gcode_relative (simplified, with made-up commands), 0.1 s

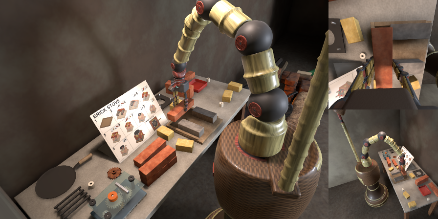R 413 -420 127, 0 1 -100, -90 44 0, 54. Base. Camera 207 700 949, 22 -78 -59, -97 -21 -9

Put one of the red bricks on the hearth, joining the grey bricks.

G91 G1 X-2.8 Y-6.7 Z-6.4 A0.0 B0.0 C0.0 S40.3
